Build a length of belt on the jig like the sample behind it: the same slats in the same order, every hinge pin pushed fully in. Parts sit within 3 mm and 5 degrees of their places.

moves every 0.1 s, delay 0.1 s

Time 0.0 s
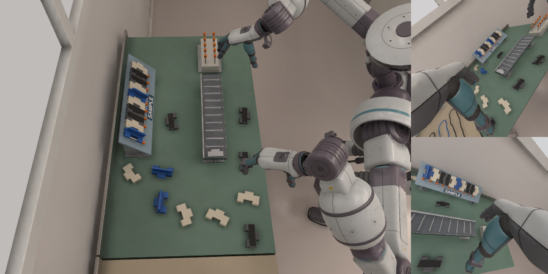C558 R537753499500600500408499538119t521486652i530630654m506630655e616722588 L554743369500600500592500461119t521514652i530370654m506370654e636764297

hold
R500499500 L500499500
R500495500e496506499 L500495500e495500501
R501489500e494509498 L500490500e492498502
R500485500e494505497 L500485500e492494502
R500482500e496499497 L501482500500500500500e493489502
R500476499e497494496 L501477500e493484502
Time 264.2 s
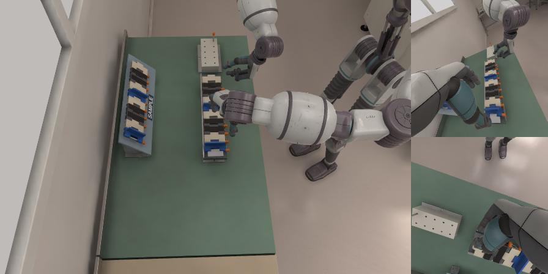C558 R530789519414544524544590493009t522537653i523579655m509555593e545692599 L522750424500600500539500408094t521500653i530385655m506385655e638704389

R490493530496511484500
R488492531495512484500
R488493531495512484500
R489493532494511485500e513497538
R489493532493511486500e514497537
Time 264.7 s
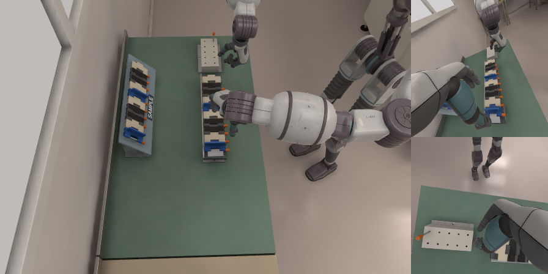C558 R526786535436569535565572476009t522537653i523579655m509555593e550690620 L522750424500600500539500408094t521500653i530385655m506385655e638704389

R489493532491512486500e516500538
R490494532491512486500e518503537
R489494533490511487500e519504536
R489494533489511488500e520503535
R490496533489511488500
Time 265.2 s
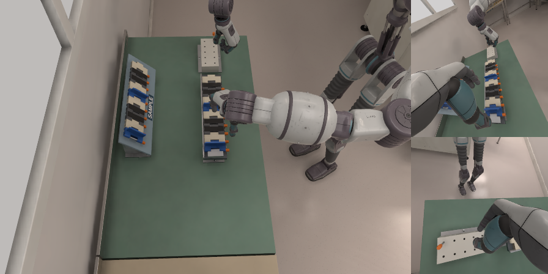C558 R521783552463587532573549452009t522537653i523579655m509555593e558690639 L522750424500600500539500408094t521500653i530385655m506385655e639704389

R490495533488511489500
R489494533487511490500
R490495534487511490500
R491496534487510490500
R491497532487510491500
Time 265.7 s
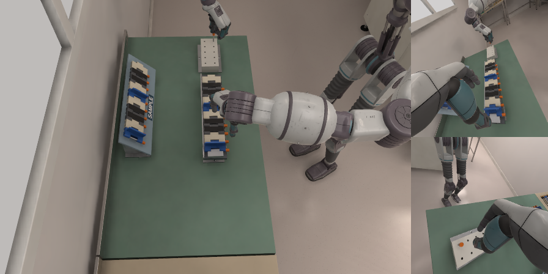C558 R517781568486598516568521430009t522537653i523579655m509555593e569693656 L522750424500600500539500408094t521500653i530385655m506385655e639704389

R492500527489509492500e514502516
R493502521492507494500
R496503513495504496500
R498502507497502498500
R500501503499501499500
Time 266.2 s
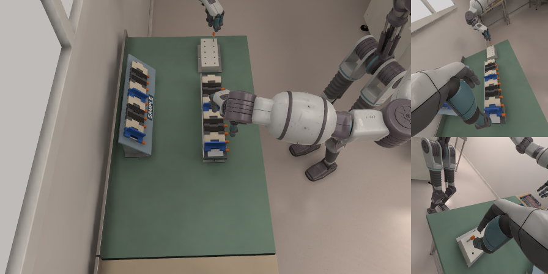C558 R514782579499600501560501420009t522537653i523579655m509555593e576695664 L522750424500600500539500408094t521500653i530385655m506385655e638704389

R500501501
hold
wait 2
R500503499
R501507499
R501513499
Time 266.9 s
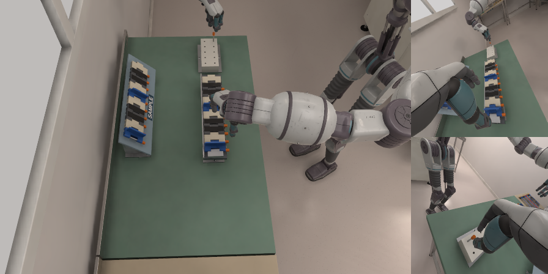C558 R514782579499600500560501420009t522537653i523579655m509555593e577696665 L522750424500600500539500408094t521500653i530385655m506385655e638704389

R501517499
R501518499499500499500
R501516500t500501500i501497500
R500511501t500504500i501494500
R500506500
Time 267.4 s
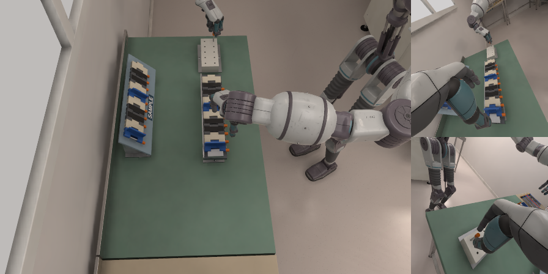C558 R515790579500600500560500420009t522537653i523579655m509555593e575698663 L522750424500600500539500408094t521500653i530385655m506385655e638704389

R500502500t500504500i501494500
Rt500504500i501494500
Ri500494500
Rt500501500i500497499
Rt500507498i501492497m500500498
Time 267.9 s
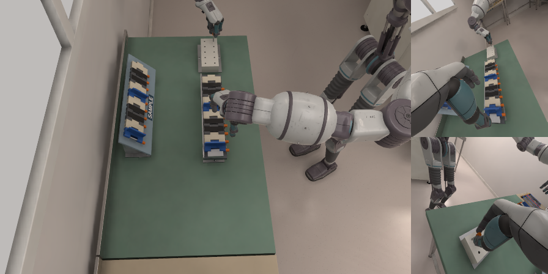C558 R515792579500600500560500420001t522542653i524571656m509555593e575699663 L522750424500600500539500408094t521500653i530385655m506385655e638704389

Rt501513496i502487495m500499496
Rt502515495i503486495
Rt502516495i503485495m500500496
R500499500m500500496
R500496500m500500496
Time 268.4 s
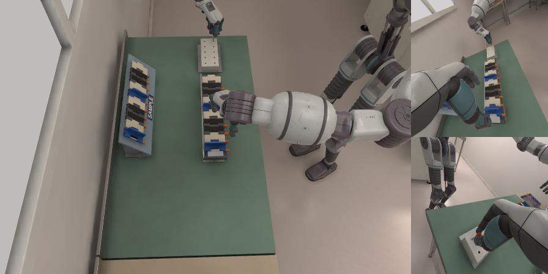C558 R515792579500600500560499420000t521544653i525570655m509554589e575699663 L522750424500600500539500408094t521500653i530385655m506385655e638704389

R500491500m500500496
R500481500
R500473500t503515495m500500496e503489504
R501468498501499501500
R503468494503498502500m500500497
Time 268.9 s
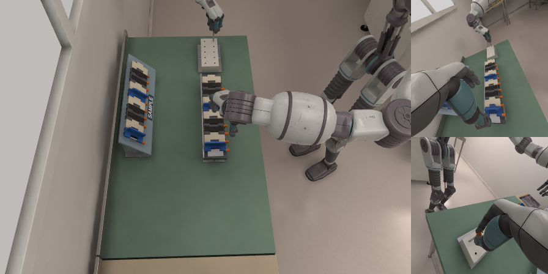C558 R515785579500600499560500420000t521544653i526570655m509554583e576697664 L522750424500600500539500408094t521500653i530385655m506385655e638704389

R508477488505495504500t504514496m500501498
R511488482508493506500
R515498475510492509500
R518504471511491511500e488493487
R519507469511490512500
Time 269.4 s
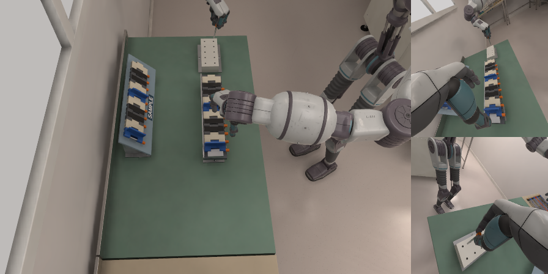C558 R519775572490599510566514426000t521544653i526570655m509555580e575693663 L522750424500600500539500408094t521500653i530385655m506385655e638704389

R519506470511489513500
R520507470511489513500
R520506470511490513500
R520507470511490513500e480495473
R520507471510490513500e479495470
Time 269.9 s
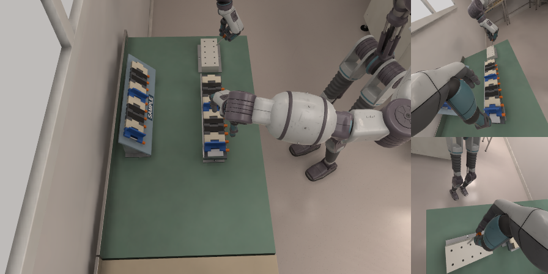C558 R528778557464590525571543445000t521544653i526570655m509555580e567691654 L522750424500600500539500408094t521500653i530385655m506385655e638704389

R520507471509490513500e480497469
R520508472508490514500e480500467
R520507472507489515500e481500465
R520508473507489515500
R520508472507490515500t505515495m500501499
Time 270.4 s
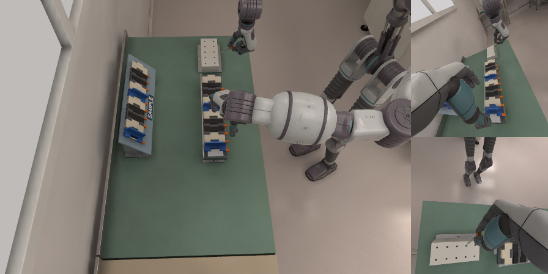C558 R537782543438573529565568467000t521544653i526570655m509555580e557689637 L522750424500600500539500408094t521500653i530385655m506385655e638704389

R519509472507490515500
R519510473506490516500
R518510473505489516500
R519512475505489516500e487511449
R518514476504490516500e489513448
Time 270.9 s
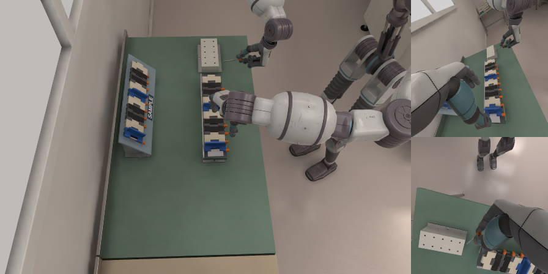C558 R546785528416549523547587486000t522544653i526570655m509556579e548693614 L522750424500600500539500408094t521500653i530385655m506385655e638704389

R518516476503490516500
R517518476502489516500
R516518476502489517500
R514518478502490516500
R510516482501492513500
